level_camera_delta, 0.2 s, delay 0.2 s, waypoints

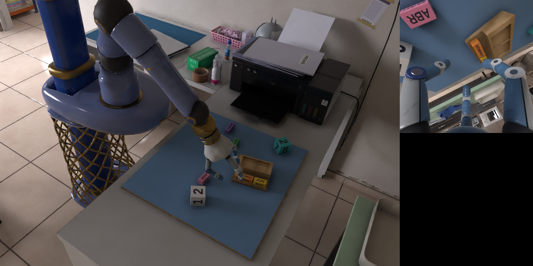R 137 775 700, 49 87 -7, 87 -48 11, 68, tips 0 -42 147, 36 21 146, -36 21 146. Base. Camera 872, 3 66 75, 100 -4 0

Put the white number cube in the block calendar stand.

R478491491542559477501t500500500i500500500m499500500 B500500500
